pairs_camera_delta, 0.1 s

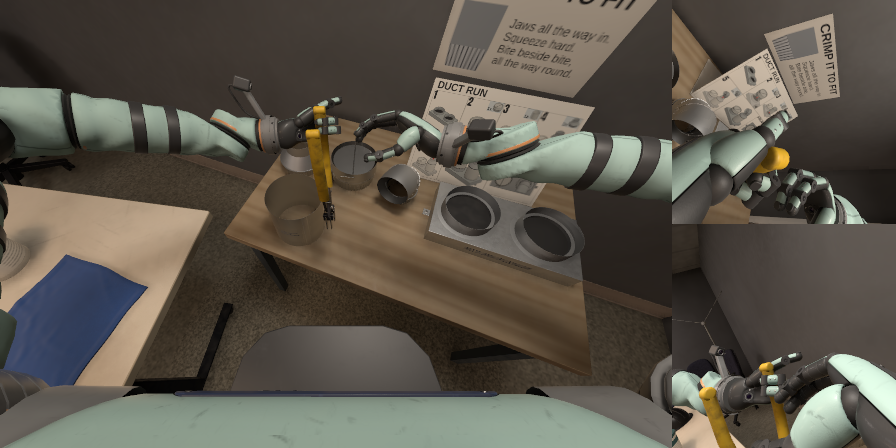R 49 -129 407, -93 35 15, -26 -87 42, 36, tips 13 15 105, 17 64 105, 3 64 105. L 12 -167 416, 82 15 -55, -56 28 -78, 0, tips 55 -80 66, 18 -33 53, 4 -40 51. Base. Head 0 54. Camera 679, 0 -51 -86

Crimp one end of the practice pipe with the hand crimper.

R: position x=+0 y=+0 z=+0 thumb thumb_x=+0 thumb_y=+0 thumb_z=+0 index index_x=+0 index_y=+0 index_z=+0 middle middle_x=+0 middle_y=-1 middle_z=+0 | L: position x=+0 y=+0 z=-1 rotation rx=-0.2 ry=-0.2 rz=+0.1 thumb thumb_x=-1 thumb_y=-1 thumb_z=+1 index index_x=+1 index_y=-2 index_z=-5 middle middle_x=+1 middle_y=-2 middle_z=-5 | base forward=+0 left=+0 turn_left=+0.0
